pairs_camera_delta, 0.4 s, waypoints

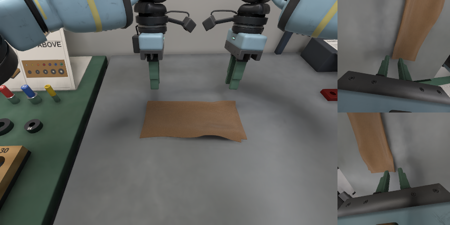R 167 -81 437, -5 83 56, 1 -56 83, 24. L -36 -81 435, 0 83 56, -1 56 -83, 24. Base. Head 0 50. Camera 350, 0 -64 -77

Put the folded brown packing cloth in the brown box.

R: position x=-6 y=+7 z=-19 rotation rx=+6.3 ry=+7.3 rz=+8.4 grip=+10 | L: position x=+7 y=-7 z=-8 rotation rx=+5.4 ry=+9.3 rz=+6.0 grip=+10 | base forward=+0 left=+0 turn_left=+0.0
